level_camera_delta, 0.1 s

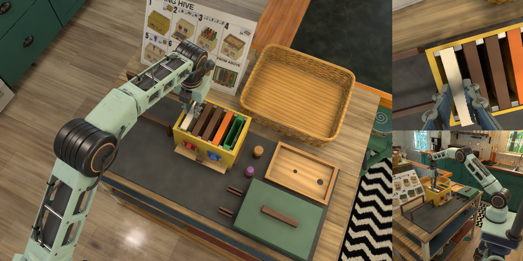R -16 948 515, 0 100 0, 90 0 -44, 21. Base. Camera 1131, 0 91 42, 100 0 0

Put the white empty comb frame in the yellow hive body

R500503500500500500479 B500500500
